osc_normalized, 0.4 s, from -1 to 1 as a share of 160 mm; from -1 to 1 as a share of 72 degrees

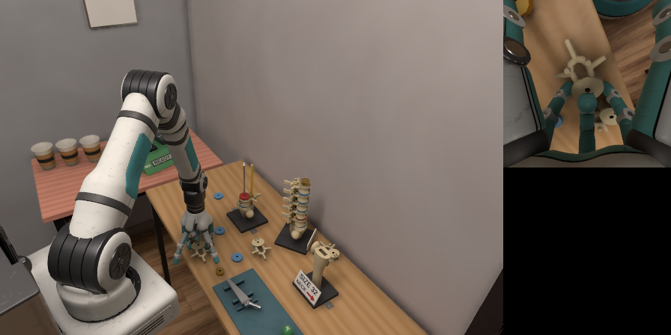R 445 209 27, -10 -10 -99, 12 99 -11, 93, tips 0 -113 134, 103 -33 136, 18 23 154, 12 -17 93, -27 -10 154. Base. Camera -75 -541 963, 60 57 -56, 70 -72 1

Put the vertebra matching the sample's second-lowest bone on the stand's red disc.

[0.015, 0.004, 0.131, -0.018, 0.002, 0.020, 0.02, 0.000, 0.000, 0.000, 0.000, 0.000, 0.000, 0.000, 0.000, 0.000, 0.000, 0.000, 0.000, 0.007, -0.004, 0.000, 0.000, 0.000, 0.000]
